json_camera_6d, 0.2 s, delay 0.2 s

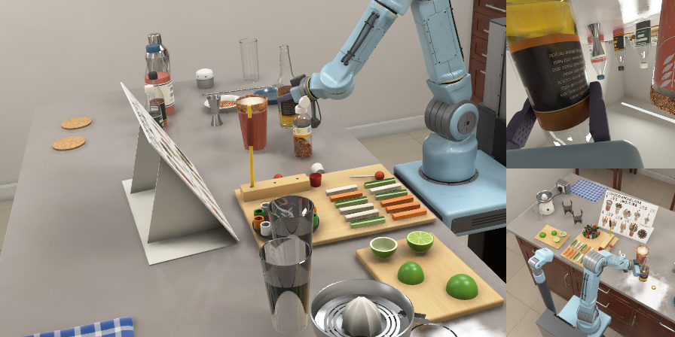R 83 -199 1785, -71 16 68, -57 43 -70, 60. Base. Camera 714, -8 -90 -43
{"arm": {"position": [0.083, -0.199, 1.785], "rotation": [0.408, 0.888, 0.211, -0.574, 0.429, -0.697], "gripper": 0.060}, "base": [0.000, 0.000, 0.000]}

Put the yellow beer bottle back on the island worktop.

{"arm": {"position": [0.086, -0.180, 1.792], "rotation": [0.379, 0.908, 0.180, -0.605, 0.391, -0.694], "gripper": 0.045}, "base": [0.000, 0.000, 0.000]}
